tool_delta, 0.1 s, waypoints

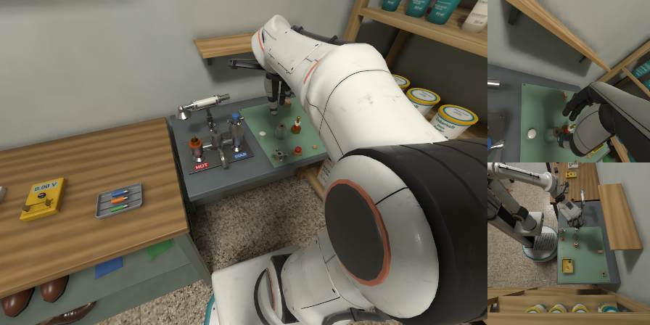R 117 393 619, 11 99 8, 31 -11 94, 39, tips 22 36 177, 34 97 178, 9 96 178, -14 57 94, -31 55 85. Base. Head -17 49. Camera 1416, 0 75 66, 100 0 0

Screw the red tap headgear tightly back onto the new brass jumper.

R434556550504506517501t500499500i500500500m500500500r500500500l501500500 B500500500 E503501
